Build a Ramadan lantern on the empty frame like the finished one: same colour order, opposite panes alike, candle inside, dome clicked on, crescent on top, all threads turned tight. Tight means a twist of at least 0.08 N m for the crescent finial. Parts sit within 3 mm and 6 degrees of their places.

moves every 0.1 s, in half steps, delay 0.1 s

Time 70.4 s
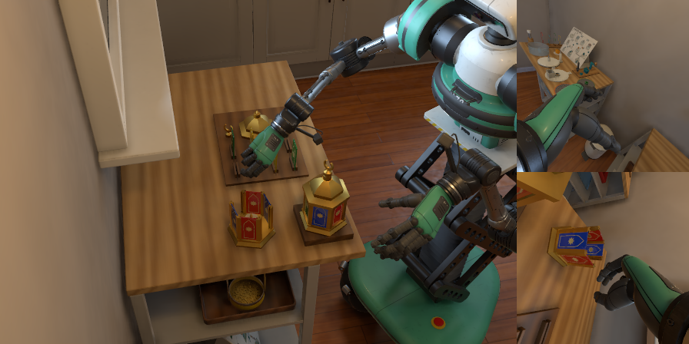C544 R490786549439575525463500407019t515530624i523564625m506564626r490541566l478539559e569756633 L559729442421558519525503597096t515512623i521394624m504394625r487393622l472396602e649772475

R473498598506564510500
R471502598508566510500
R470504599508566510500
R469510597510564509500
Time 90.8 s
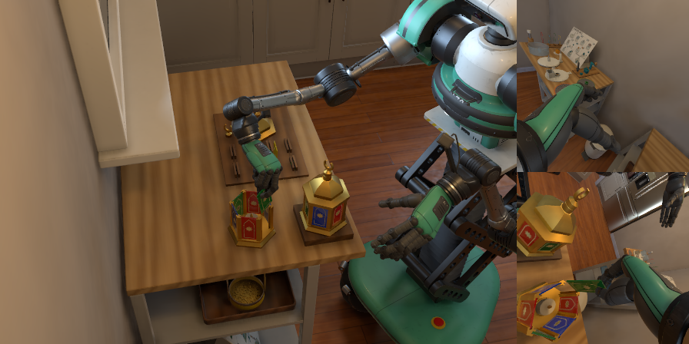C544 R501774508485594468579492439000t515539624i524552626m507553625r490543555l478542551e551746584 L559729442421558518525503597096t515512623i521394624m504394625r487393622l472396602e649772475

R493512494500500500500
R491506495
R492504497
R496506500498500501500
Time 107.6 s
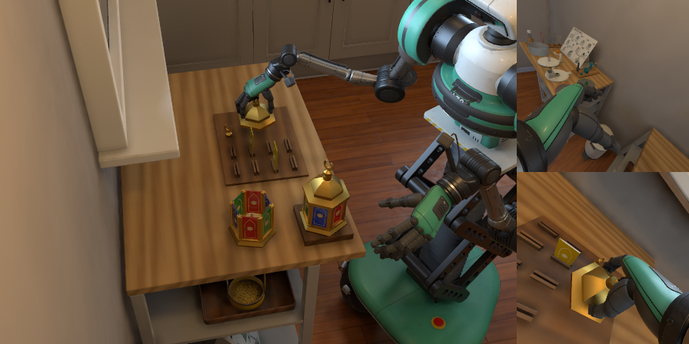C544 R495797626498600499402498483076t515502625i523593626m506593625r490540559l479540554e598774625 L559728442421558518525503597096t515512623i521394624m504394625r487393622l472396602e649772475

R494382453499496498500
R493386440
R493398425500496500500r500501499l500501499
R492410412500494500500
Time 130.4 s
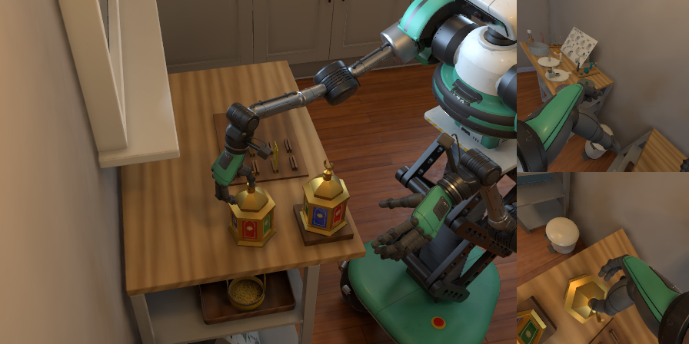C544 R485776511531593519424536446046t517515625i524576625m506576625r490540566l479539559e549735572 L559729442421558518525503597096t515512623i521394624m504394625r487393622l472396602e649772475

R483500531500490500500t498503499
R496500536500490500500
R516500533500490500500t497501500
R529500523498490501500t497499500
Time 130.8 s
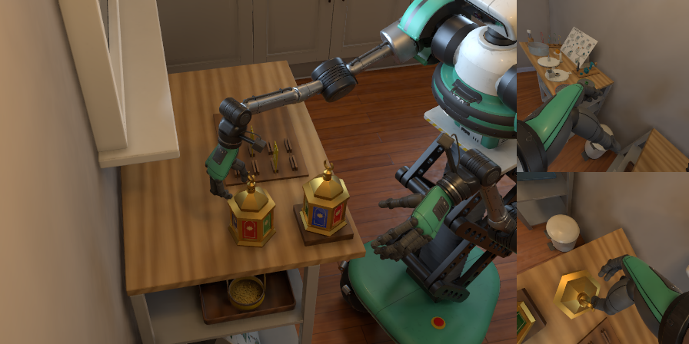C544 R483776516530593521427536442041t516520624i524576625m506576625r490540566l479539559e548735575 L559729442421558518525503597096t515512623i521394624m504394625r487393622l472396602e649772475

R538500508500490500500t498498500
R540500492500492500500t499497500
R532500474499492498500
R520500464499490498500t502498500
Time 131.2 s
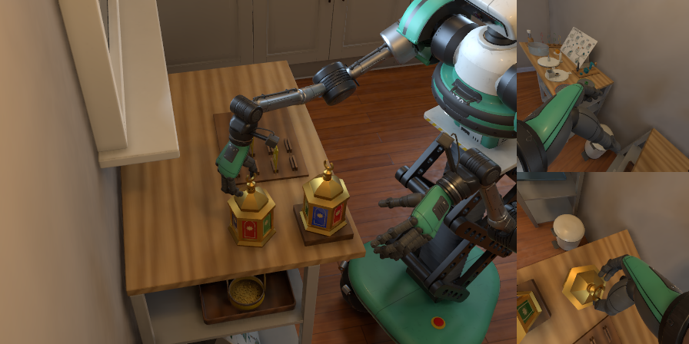C544 R491776517528593523432536436044t512518624i524576625m506576625r490540566l479539559e550743580 L559728442421558518525503597096t515512623i521394624m504394625r487393622l472396602e649772475

R503498460500490500500
R487498464500490500500t503500501
R475500476500492500500t502502501
R466500490500492500500
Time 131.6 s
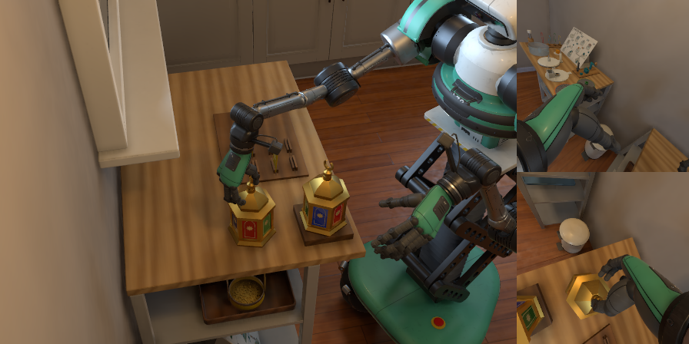C544 R489776509527593525437536431047t516514625i524576625m506576625r490540566l479539559e549737573 L559728442421558518525503597096t515512623i521394624m504394625r487393622l472396602e649772475

R466500507500490500500t500504500
R472500522500490500500
R488500533500490500500t498502499
R503500538498490501500
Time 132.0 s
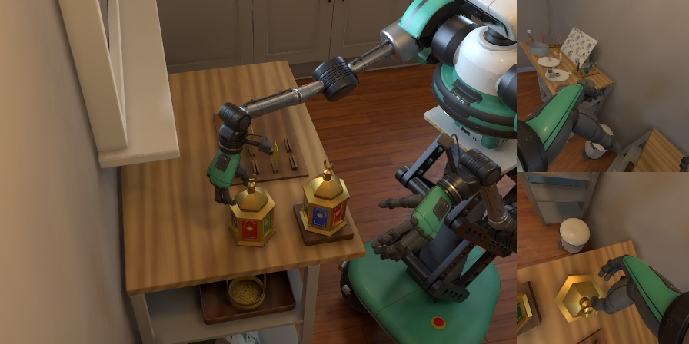C544 R484776513525593527442537427042t517519625i524576625m506576625r490540566l479539559e548732572 L559729442421558518525503597096t515512623i521394624m504394625r487393622l472396602e649772475

R519500531498492501500t497499499
R531500522500492500500
R538500504502490499500t499497500
R539500488502490499500
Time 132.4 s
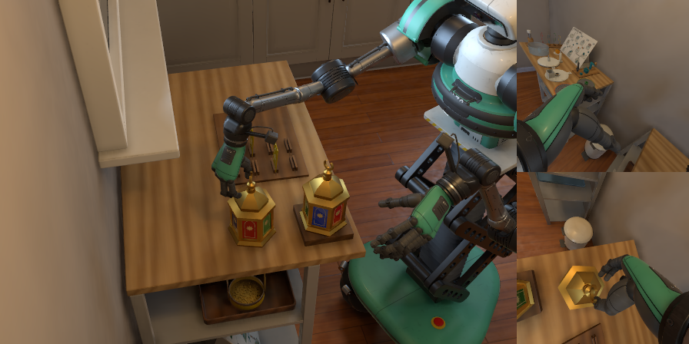C544 R488776518523593528446536424042t513519624i524576625m506576625r490540566l479539559e548739578 L559729442421558519525503597096t515512623i521394624m504394625r487393622l472396602e649772475

R532500472500490500500t501497501
R517500463499490498500t502498501
R499500461499492498500t503500501
R486498465500492500500
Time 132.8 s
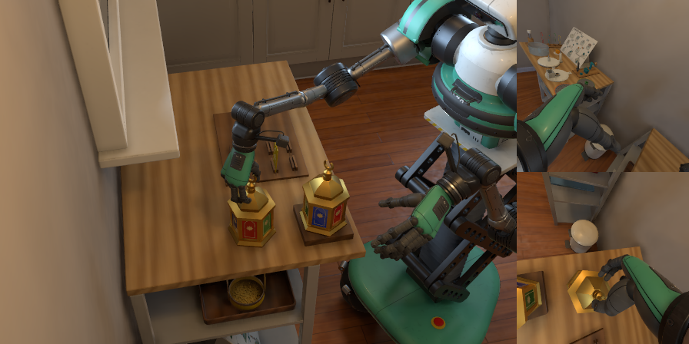C544 R493776511521593529452536420048t515514625i524576625m506576625r490540566l479539559e550739575 L559728442421558518525503597096t515512623i521394624m504394625r487393622l472396602e649772475

R472498479500490500500t501504500
R465498495500490500500
R469500513498490501500t499504499
R476500525498492501500
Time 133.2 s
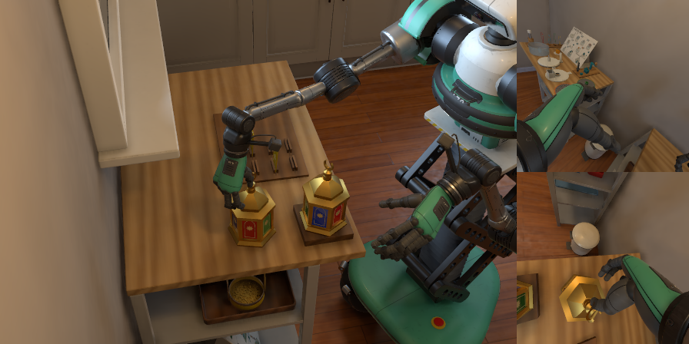C544 R487776509519593531458536417043t517518625i524576625m506576625r490540566l479539559e548731569 L559729442421558518525503597096t515512623i521394624m504394625r487393622l472396602e649772475

R488500535500492500500t498501500
R504500537500490500500t497499500
R523502529500490500500
R536500520500490500500t499497500
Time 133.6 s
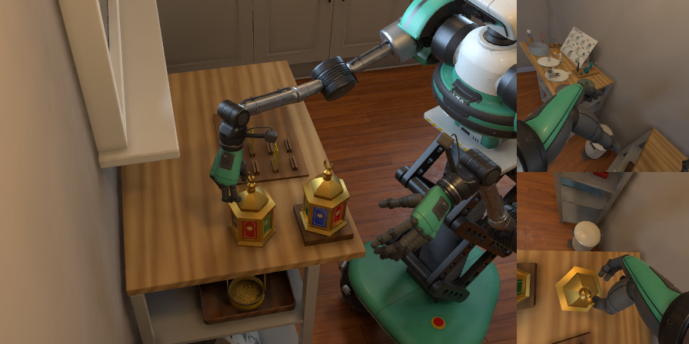C544 R486776515517593532463536415041t515520624i524576625m506576625r490540566l479539559e548733573 L559729442421558519525503597096t515512623i521394624m504394625r487393622l472396602e649772475

R539498501500490500500
R539500488500490500500t501497500
R526498489496492500500
R510496498490490502500t502500500i500497500m500497500
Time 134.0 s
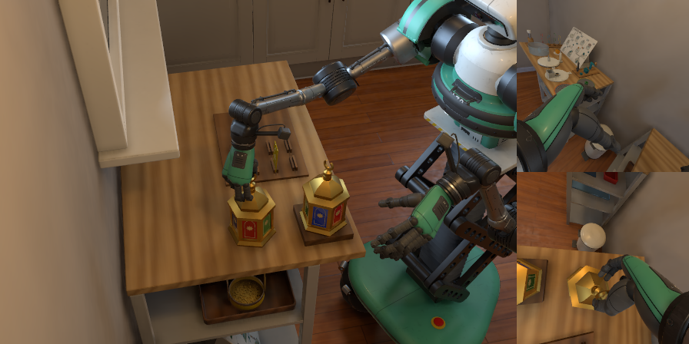C544 R494776515514593533468536412045t513516624i524576625m506576625r490540566l479539559e549741578 L559728442421558519525503597096t515512623i521394624m504394625r487393622l472396602e649772475

R500494506484486502500i500492500m500492500
R500492511479482502500i500488500m500488500
R501492513477480503500t501502500i500497500m500498500
R498492512477480503500t501509499i499500499m500500499r500500499l500500499
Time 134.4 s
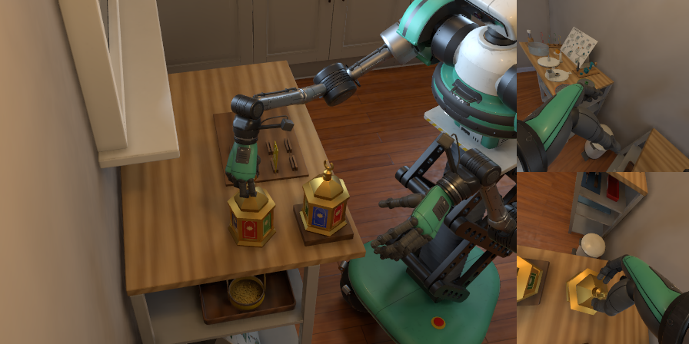C544 R494775516509597522478524405035t515517624i524567625m506567625r490540566l479539559e550745583 L559729442421558519525503597096t515512623i521394624m504394625r487393622l472396602e649772475

R500492511477480503500t500502500i500498500m500498500r499500500l501500500
R500492511477480503500t500505500r499500500
R500492511478482505500t500508501m500496501r500500501l500500501
R499492509480488504500t500502500i499500500m500499500
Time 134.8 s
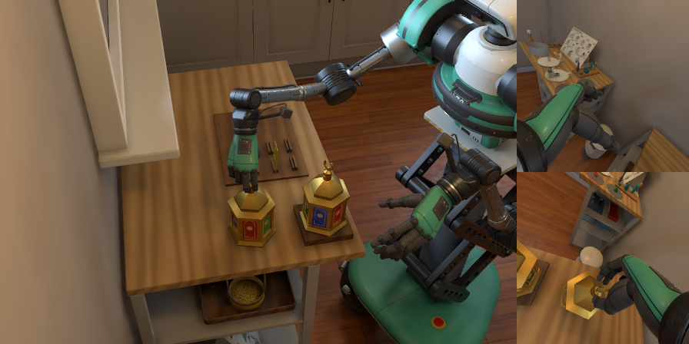C544 R494773518503600505493506400026t515524624i524565625m506565625r490540566l479539560e552749590 L559729442421558519525503597096t515512623i521394624m504394625r487393622l472396602e649772475

R499496507486510502500t500506499i499496499m500496499r500500499l500500499
R499498503492532501500t500503500i500497500m500498500r500500499l501500500
R500500500498542501500
R502500499501538502500t500503500
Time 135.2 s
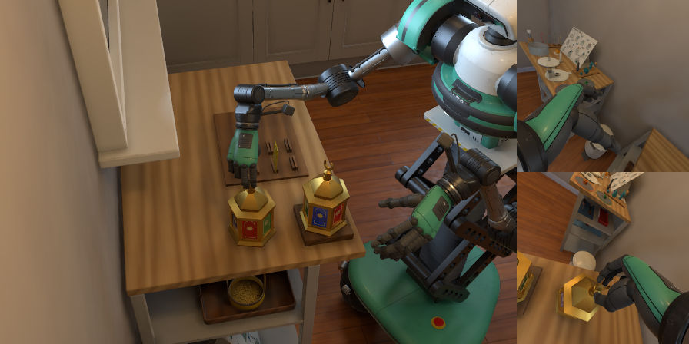C544 R493773519502600498480498402019t515529624i524562625m506562625r490540566l479539559e554753593 L559729442421558519525503597096t515512623i521394624m504394625r487393622l472396602e649772475

R502500499501524502500t500503499i500498499m500498499
R500500500500510500500t500508498i499496499m500495498r500501498l500500498
Rt499500500i500499500m500499500r500500501l500499500
Rt500504499i500499500m500498499r500500499l500500499
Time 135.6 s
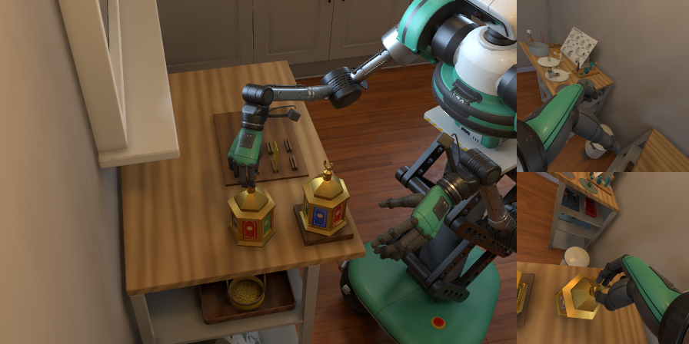C544 R493773519502600498466499406012t515533623i523559624m506560625r490540565l479539559e557756594 L559729442421558518525503597096t515512623i521394624m504394625r487393622l472396602e649772475

Rt501504499i500499500m500497499r500500497l500500497
Rm500498499r500500497l501500497
Rt501505499i499498499m500497499r500500497l501501497
Rt501513496i499495498m500494497r500500497
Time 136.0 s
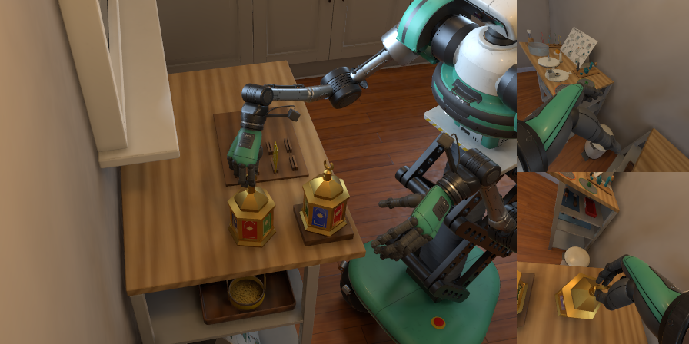C544 R493773519502600498466499406010t515534623i523558624m506559624r490540562l479539556e557756594 L559729442421558518525503597096t515512623i521394624m504394625r487393622l472396602e649772475

Rt502521492i499491497m500490496l500501498
R502498499501502502500t502521491i499491497m499490496r500500497l500500498
Rt502521490i499492497m499490496r500501497l500500498
Rt502523488i498491496m499489494l500501498
